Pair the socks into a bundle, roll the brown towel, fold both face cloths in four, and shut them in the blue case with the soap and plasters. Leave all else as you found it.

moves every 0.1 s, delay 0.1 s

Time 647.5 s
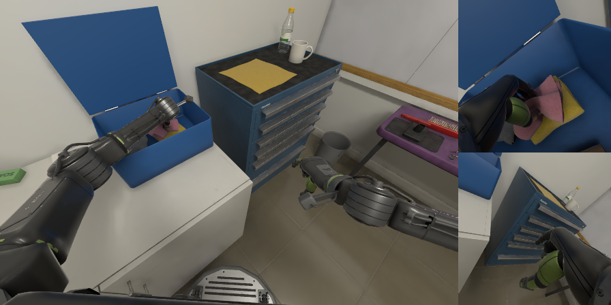C549 R555614323494596528489472595054t515499625i515594625m507543574r490541566l479539560e630573251 L427628401489598516569519430009t511464623i522441624m504438625r487443622l473443609e417581306 E503549

L502504496498500498500
L502503497498500498500r500502500
L501502497i499507498
hold
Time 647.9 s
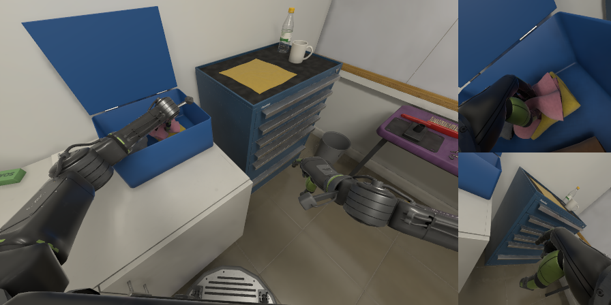C549 R555614323494596528489472595054t515499625i515594625m507543574r490541566l479539560e630573251 L429630400492599513569515429009t511464623i521442625m504438625r487443622l473443609e418581306 E503549

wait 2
Lt506485495
Lt505486496
Lt505493498i500503499m500503499r500499499l500497500
L500499498499500499500t504503500i500496500m500499500r500494499l500494500
L501499497t504506501i500494501m500497501r501493500l500491500
L501499497t504509500i499492500m500494500r501490500l500491500
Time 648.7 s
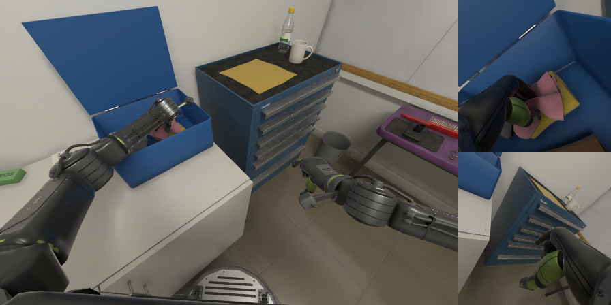C549 R555614323494596528489472595054t515499625i515594625m507543574r490541566l479539560e630573251 L429631400493599512569514429012t512466624i521440625m504438625r487441621l473440609e418581306 E503549

L501499497t503508500i499493500m500495500r500494500
L501499497499500499500t502508500i500492500m500493499r500494500l500494500
L502499497t500503500i500496500m500494499e499496501
L502499498t499504500i500496500m500492500r500495500l500494500
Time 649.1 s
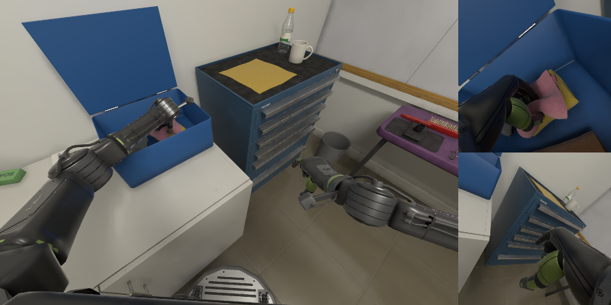C549 R555614323494596528489472595054t515499625i515594625m507543574r490541566l479539560e630573251 L430631399493599511569513429030t516476624i521431625m504431625r487432622l473430609e417582306 E503549

L502499498500500499500i500498500m500497500
L502499497499500499500t499505500i500495500m500497500r500494500l500494500
L501499497m500499500r500496500
L501499497t500506500i500494500m500496500r500494500l500495500
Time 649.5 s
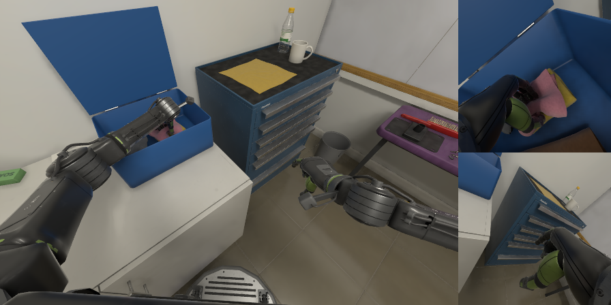C549 R555614323494596528489472595054t515499625i515594625m507543574r490541566l479539560e630573251 L431631398494599510569511429039t515480624i521427625m504425625r487426622l473424610e417581306 E503549

L501500497500500499500t500504500
L501499497499500499500t500506500i500495500m500495500r500495500l500495500
L501499497499500499500
L502499497t500506500i500494500m500494500r500495500l500494500
